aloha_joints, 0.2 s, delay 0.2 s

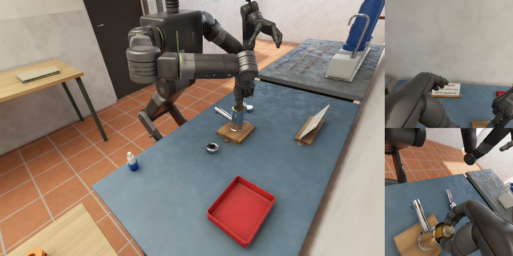R joints 93 40 -97 86 127 -72 -76, 455 -128 143, 0 0 -100, -40 92 0, 27, tips 14 27 124, 24 68 125, 6 68 125, -10 42 56, -22 42 51. L joints 42 32 -8 138 52 -95 76, 422 126 321, 21 -71 -67, -98 -18 -11, 96, tips 15 12 123, 21 -106 124, 4 -106 125, -13 -107 122, -28 -104 102. Torso joints 290. Base. Camera 762 -756 546, -54 59 -60, 77 64 -7
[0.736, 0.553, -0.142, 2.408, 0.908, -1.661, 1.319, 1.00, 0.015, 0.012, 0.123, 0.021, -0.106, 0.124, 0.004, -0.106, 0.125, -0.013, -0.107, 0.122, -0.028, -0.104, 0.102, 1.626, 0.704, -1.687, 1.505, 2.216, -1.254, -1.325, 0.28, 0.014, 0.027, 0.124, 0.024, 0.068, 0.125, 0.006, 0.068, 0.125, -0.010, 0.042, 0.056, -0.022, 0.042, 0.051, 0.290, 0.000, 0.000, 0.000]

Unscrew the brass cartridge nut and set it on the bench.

[0.739, 0.553, -0.141, 2.409, 0.910, -1.663, 1.322, 1.00, 0.015, 0.012, 0.123, 0.021, -0.106, 0.124, 0.004, -0.106, 0.125, -0.013, -0.107, 0.122, -0.028, -0.104, 0.102, 1.638, 0.477, -1.701, 1.254, 2.233, -1.686, -1.919, 0.12, 0.018, 0.050, 0.116, 0.022, 0.056, 0.121, 0.005, 0.056, 0.121, -0.010, 0.043, 0.056, -0.021, 0.041, 0.051, 0.290, 0.000, 0.000, 0.000]
